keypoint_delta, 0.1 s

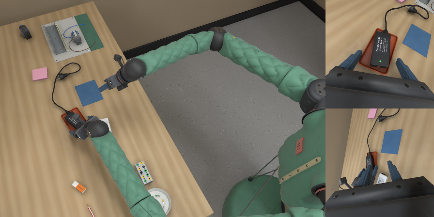R -227 1025 776, -67 73 12, 57 41 72, 44. L -350 1171 662, -55 67 49, 66 0 75, 98. Camera 1205, 2 84 55, 100 -3 0

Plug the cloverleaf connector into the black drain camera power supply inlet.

R500500500 L502493499
